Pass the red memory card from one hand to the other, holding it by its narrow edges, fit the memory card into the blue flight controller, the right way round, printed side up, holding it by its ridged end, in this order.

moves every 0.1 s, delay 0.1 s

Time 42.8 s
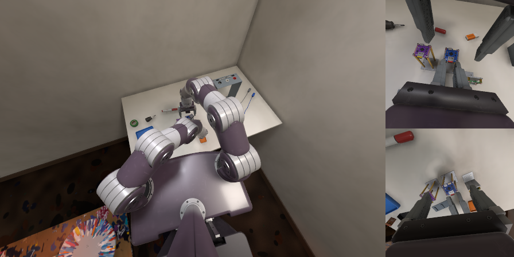C563 R489704383500600497599500512094e507595342 L491714376466561572593509536028e490618309

R503491500
R505488500502500500500 L501499495
R507485500 L502498491500500500507
R508482500502500500500 L503495487
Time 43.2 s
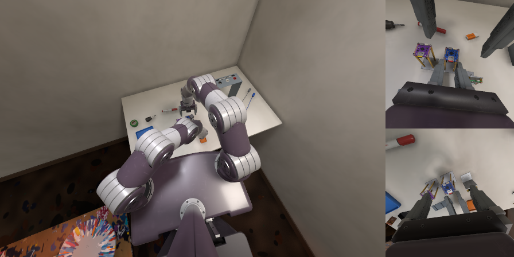C563 R491700383500600499599500512094e509591341 L492714374466561572593510536035e490617308

R509481500502500500500 L502493485500500500514
R508482501502500500500 L500489483
R506484501502500500500 L497484482500500500516
R505487500 L494480481
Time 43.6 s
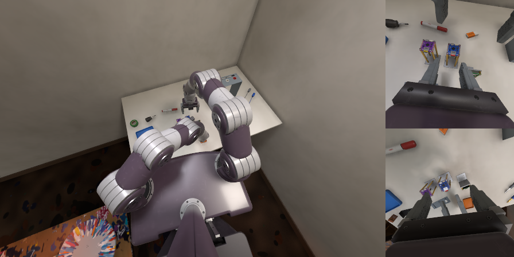C563 R494693384499600502599500512094e511584339 L492710368466561572593509536065e492611305

R504490500501500500500 L493479482500499500505
R503493499 L494484486
R501495499 L496490491
hold
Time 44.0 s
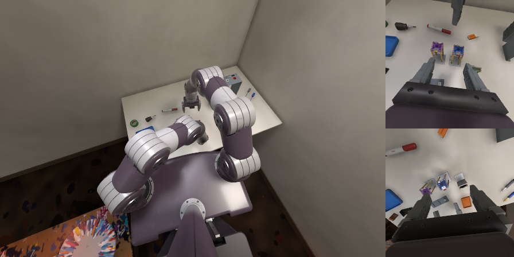C563 R496689384499600503599500512094e513581339 L490703362466561571593509536070e492604303

L499498498
hold
hold
hold
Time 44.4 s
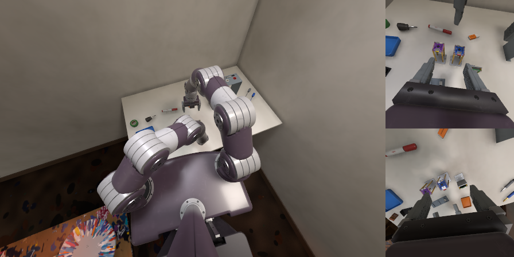C563 R496689384499600503599500512094e512581338 L490703362466561571593509536070e492603302

hold
R500499498
hold
hold
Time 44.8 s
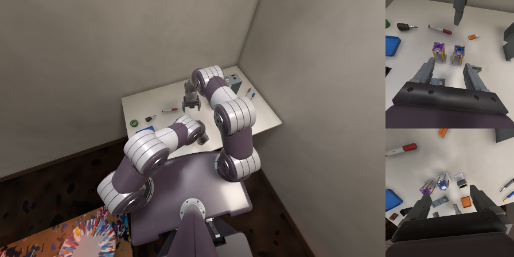C563 R496689384499600503599500512094e513581338 L490703362466561571593509536070e492603302

hold
hold
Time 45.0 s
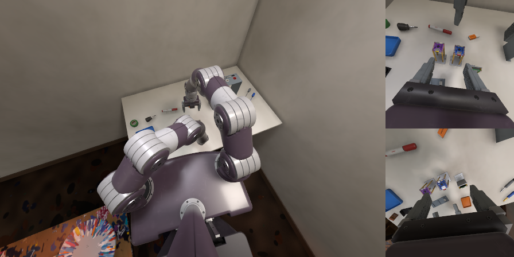C563 R496689384499600503599500512094e513581338 L490703362466561571593509536070e492603302

hold
hold
hold
hold
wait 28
done
